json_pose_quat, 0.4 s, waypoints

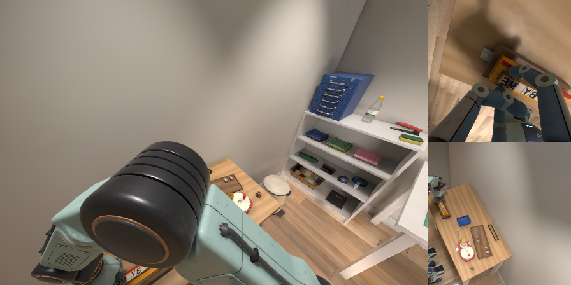R 314 362 76, -1 0 -100, -1 -100 0, 38, tips 0 29 102, 22 13 148, -22 13 148. Base. Camera 48 161 707, 68 -46 -57, -56 -83 0
{"arm": {"position": [0.314, 0.362, 0.076], "rotation": [0.001, 1.000, -0.006, -0.006], "gripper": 0.038, "thumb": [0.000, 0.029, 0.102], "index": [0.022, 0.013, 0.148], "middle": [-0.022, 0.013, 0.148]}, "base": [0.000, 0.000, 0.000]}

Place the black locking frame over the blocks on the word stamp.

{"arm": {"position": [0.316, 0.359, 0.088], "gripper": 0.021, "thumb": [0.000, -0.017, 0.143], "index": [0.029, 0.016, 0.146], "middle": [-0.029, 0.017, 0.147]}}
